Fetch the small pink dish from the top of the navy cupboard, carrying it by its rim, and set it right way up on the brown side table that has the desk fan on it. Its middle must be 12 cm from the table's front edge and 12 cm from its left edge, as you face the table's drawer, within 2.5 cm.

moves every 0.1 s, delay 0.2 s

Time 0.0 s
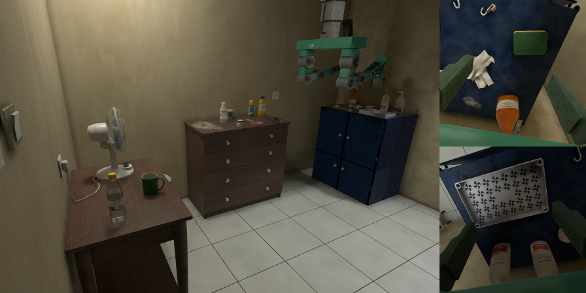C519 R869567859500600500455500589104e795539812 L833572943500600500455500589104e749537912

hold
B500500496
B500500484
B500500468
B500500452
B500500440
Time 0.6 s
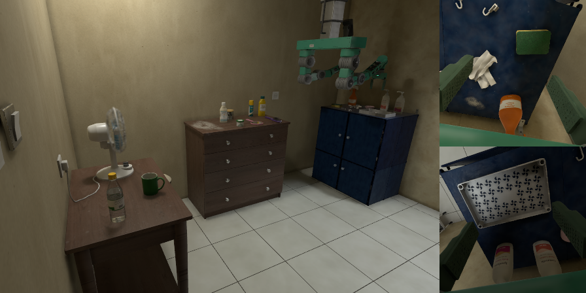C519 R869567856500600500457500590104e795539811 L836572941500600500457500590104e750537912

B500500430
B500500426
B500500425
B500500428
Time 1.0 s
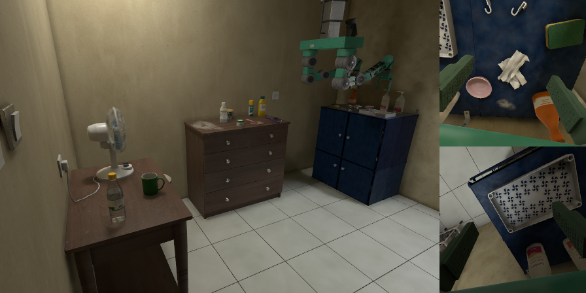C519 R870567836500600500471500596104e789539803 L849572925500600500471500596104e760537909

B500500435
B500500446
B500500460
B500500476
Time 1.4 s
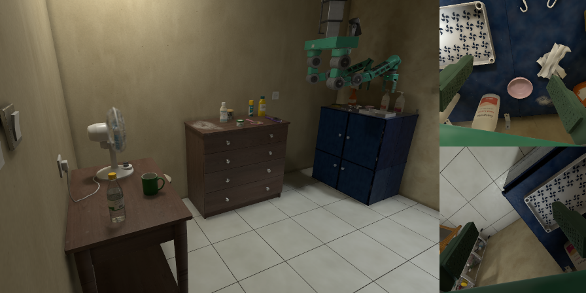C519 R864567806500600500493500600104e779539793 L864572898500600500493500600104e773537903

hold
hold
hold
hold
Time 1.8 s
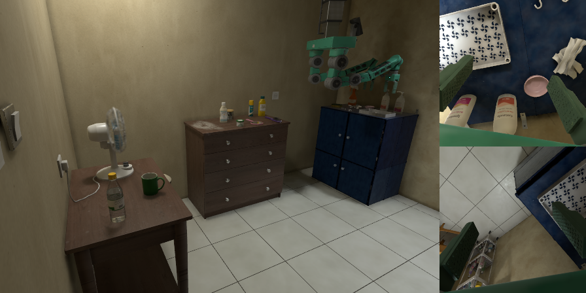C519 R862567799500600500499500600104e775539790 L867572890500600500499500600104e777537900

hold
L506502506501503499460
L513505512503507499460
L520512518505512498460
L522519520506514498500
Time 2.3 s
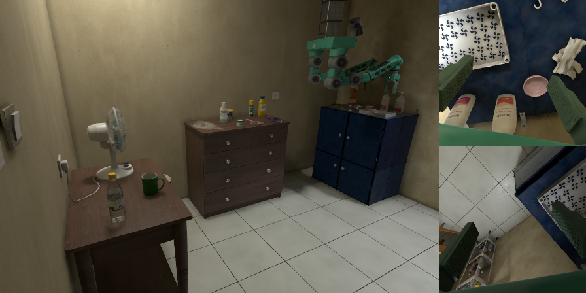C519 R862567799500600500499500600104e775539790 L867572891500600500500500600104e777537900

L522526521507516497460
L521530520507517497460
L520534518508518497460
L519536517508518497460
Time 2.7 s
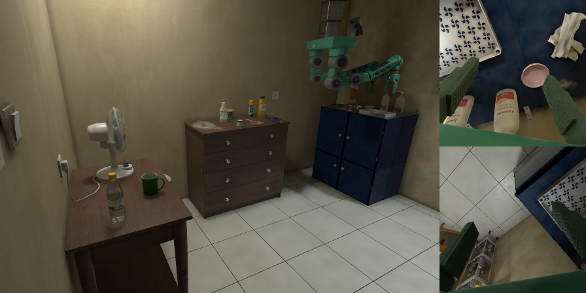C519 R862567799500600500499500600104e775539790 L875578898503600507516493598084e782539901

L517536515507517496461
L516537514507517496500e497515501
L515539513507518496500e497514501
L514539512508518497500
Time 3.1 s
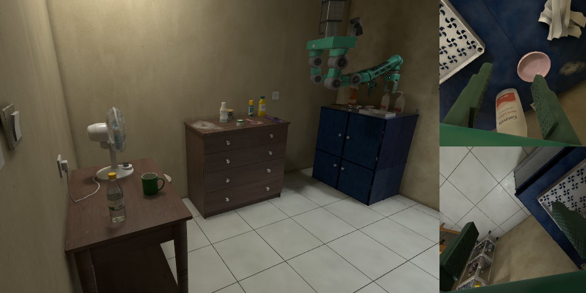C519 R862567799500600500499500600104e775539790 L881589904508599514535484592053e783544901

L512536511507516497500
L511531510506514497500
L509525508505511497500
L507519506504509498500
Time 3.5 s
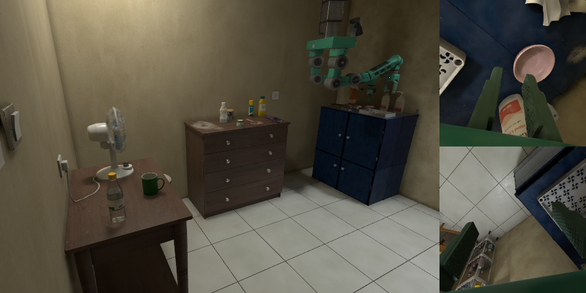C519 R862567799500600500499500600104e775539790 L887605909517596521556473578027e783549901

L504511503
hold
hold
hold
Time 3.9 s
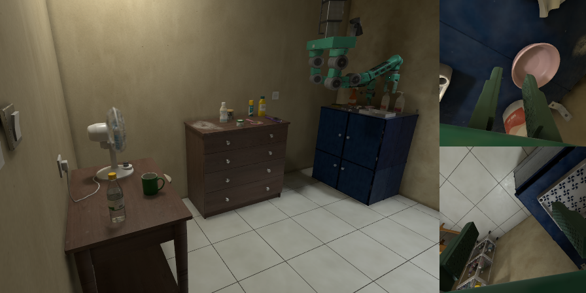C519 R862567799500600500499500600104e775539790 L890613911522595524564468569027e782553902

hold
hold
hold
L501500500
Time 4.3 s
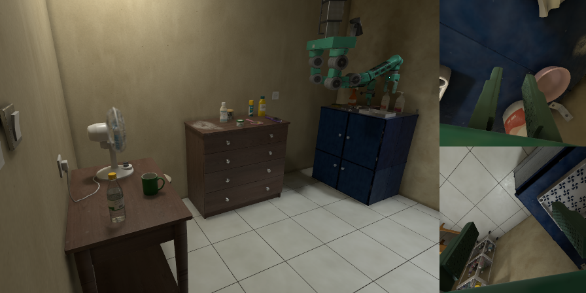C519 R862567799500600500499500600104e775539790 L890613912522595524564468569027e782553902

L509498501
L520497503
L532497506
L537502507
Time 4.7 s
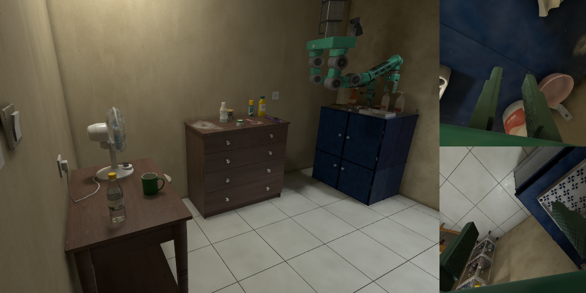C519 R862567799500600500499500600104e775539790 L891613912522595524564468569027e783552902

L533512508500501500500
L526522509
L516527509
L510526507500500499500
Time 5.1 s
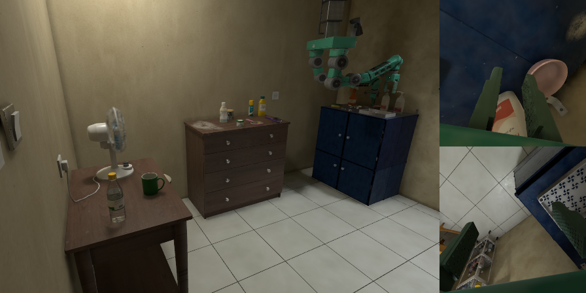C519 R862567799500600500499500600104e775539790 L902613914522595524564468570027e795546902

L506520505
Re500499500 L503515503e503506501
L502507502
hold
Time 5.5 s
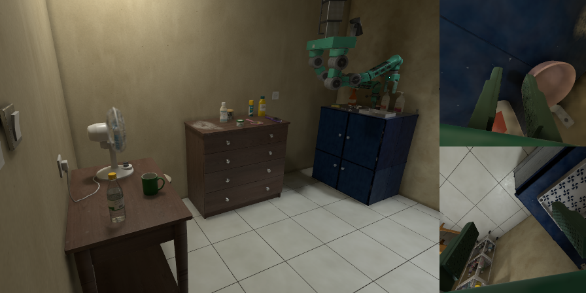C519 R862567799500600500499500600104e775539790 L908623917522595524565467569027e801545903

L500500500
hold
hold
hold
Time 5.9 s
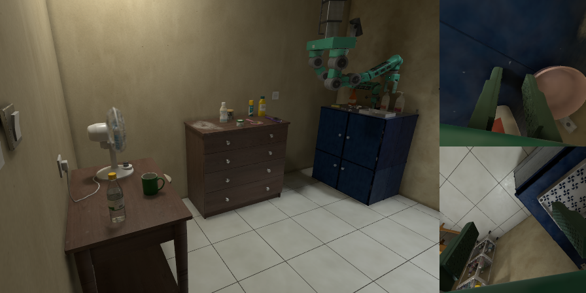C519 R862567799500600500499500600104e775539790 L909625917522594524564467569027e802546903

L500494500500501500500
L499487499500503500500
L499483500500508500500
L499484500500512500500
